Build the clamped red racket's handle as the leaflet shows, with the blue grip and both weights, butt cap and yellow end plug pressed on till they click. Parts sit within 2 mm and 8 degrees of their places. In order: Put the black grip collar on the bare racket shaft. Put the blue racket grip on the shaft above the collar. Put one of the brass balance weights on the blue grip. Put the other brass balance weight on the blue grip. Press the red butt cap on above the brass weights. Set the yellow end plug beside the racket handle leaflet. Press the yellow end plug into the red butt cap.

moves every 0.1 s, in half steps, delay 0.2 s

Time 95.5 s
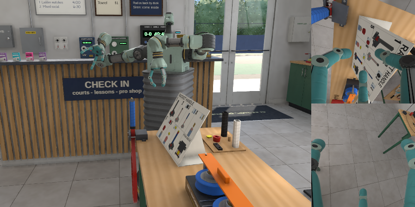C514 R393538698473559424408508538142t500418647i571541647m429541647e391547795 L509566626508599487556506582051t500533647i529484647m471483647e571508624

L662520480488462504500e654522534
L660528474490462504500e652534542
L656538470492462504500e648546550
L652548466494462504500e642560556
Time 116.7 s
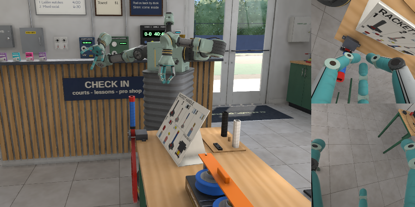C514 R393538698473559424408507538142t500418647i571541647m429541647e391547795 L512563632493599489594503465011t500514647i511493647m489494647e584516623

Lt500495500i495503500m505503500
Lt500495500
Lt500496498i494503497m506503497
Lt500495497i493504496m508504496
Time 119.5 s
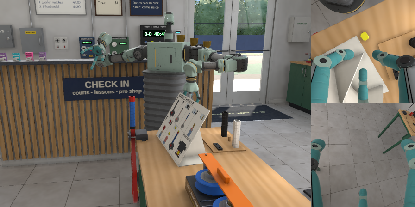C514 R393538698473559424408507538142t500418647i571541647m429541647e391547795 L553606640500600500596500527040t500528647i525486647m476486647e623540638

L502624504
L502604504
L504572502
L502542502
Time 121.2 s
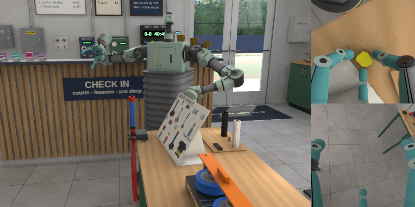C514 R393538698473559424408507538142t500418647i571541647m429541647e391547795 L554644640500600500597500524040t500528647i525486647m476486647e620561642

Lt500495500i495503500m504503500
Lt500495500i495503500m505503500
Lt500495500i495503500m505503500
Lt500497499i496502498m503502499
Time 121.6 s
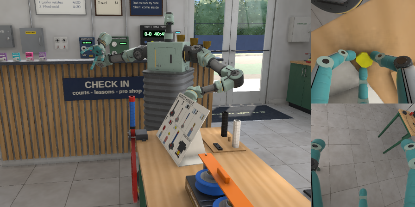C514 R393538698473559424408507538142t500418647i571541647m429541647e391547795 L554644640500600500597500524032t500524647i521488647m479488647e620561642

Lt500494496i491505495m508505495
L502498500t500490494i486508492m513508492
L502492500t500489495i486508493m514508493
L502466500
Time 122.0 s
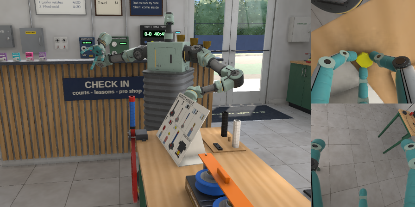C514 R393538698473559424408507538142t500418647i571541647m429541647e391547795 L554644640500600500597500524027t500522646i519489647m481489646e620561642

L502432500m512508494
L500394500
L502368502
L500350502
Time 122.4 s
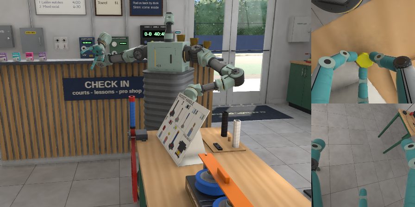C514 R393538698473559424408507538142t500418647i571541647m429541647e391547795 L554639640500600500597500524026t500522646i518490646m482489646e621559642

L502342502
L502338502
L502338502
L502336502500502500500
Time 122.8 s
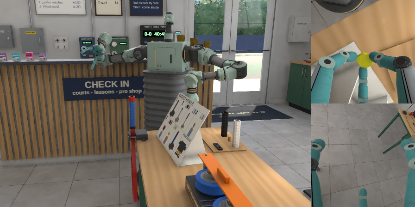C514 R393538698473559424408507538142t500418647i571541647m429541647e391547795 L554617640500600500597500524026t500522646i518490646m482489646e623548640

L498336504498502500500
L488338500500504500500
L474342496502506498500
L450350490508508496500
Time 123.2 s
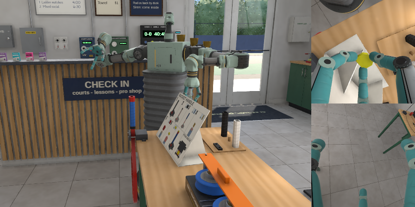C514 R393538698473559424408507538142t500418647i571541647m429541647e391547795 L554593640499600499597501523026t500522646i518490646m482489646e625534638

L428360486508508496500i488508494m512509494
L404378484500510500500
L384396482486510506500
L370418480474510514500
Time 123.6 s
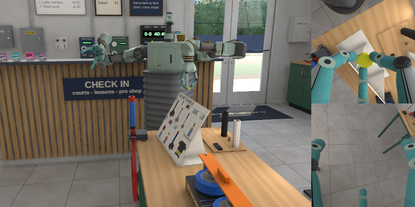C514 R393538698473559424408507538142t500418647i571541647m429541647e391547795 L546570638501600502598499520026t500522646i518490646m482490646e618519635

L360438478468510518500
L354460476470510522500e380490466
L348476474474512522500
L346492470480512520500
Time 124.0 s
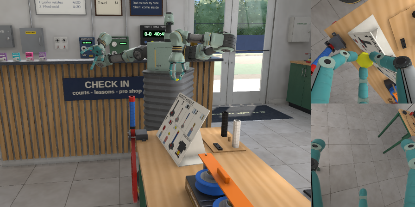C514 R393538698473559424408507538142t500418647i571541647m429541647e391547795 L527558635495599490599507514027t500522646i518490646m482490646e601508629

L346504470486512516500
L346516470496512510500
L348526470504512502500
L350538470512512494500e346550498
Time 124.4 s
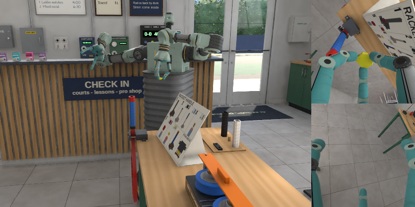C514 R393538698473559424408507538142t500418647i571541647m429541647e391547795 L503557630485597481598517507027t500522646i518490646m482490646e582509624

L352550468518510486500
L364564470522508480500
L378574474524508476500
L410580480520506478500
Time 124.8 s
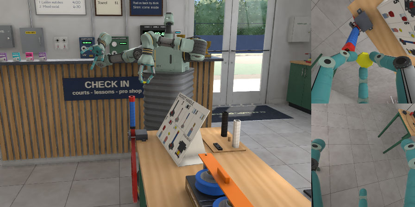C514 R393538698473559424408507538142t500418647i571541647m429541647e391547795 L480562625488598488599513502027t500522646i518490646m482490646e559515624

L440578488516504484500t500488495i488509494m511509494
L472558494
L490534496504502496500
L500514498
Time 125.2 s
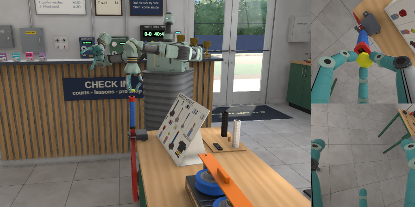C514 R393538698473559424408508538142t500418647i571541647m429541647e391546795 L465574622499600499600501500027t500522646i518490646m482490646e538522628

hold
hold
hold
L504498502
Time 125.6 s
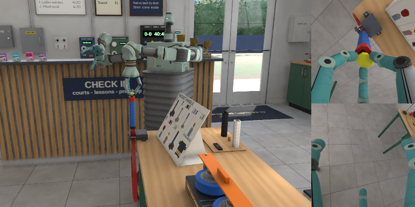C514 R393538698473559424408507538142t500418647i571541647m429541647e391546795 L464577622500600500600500500027t500522646i518490646m481490646e535525629

hold
L504498502500496498500
L504500502500488496500
L502504504498486494500
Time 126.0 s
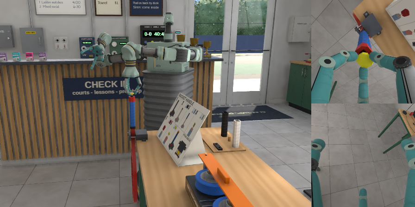C514 R393538698473559424408508538142t500418647i571541647m429541647e391547795 L464577622500600500600500499027t500522646i518490646m481490646e535525629

L502508504498488496500
L502512502
L504514502
L504512502t500494498i494504498m505505498
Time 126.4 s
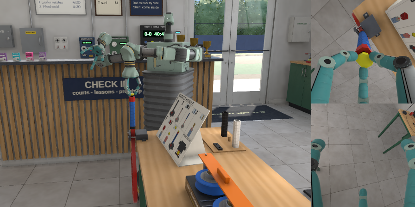C514 R393538698473559424408507538142t500418647i571541647m429541647e391546795 L464578622502600499600498506027t500522646i518490646m481490646e533524630

Lt500499500i499500500m501500500
Lt500501500i501499500m499499500
Lt500503500i503499500m498499500
Lt500504499i504498500m497498499
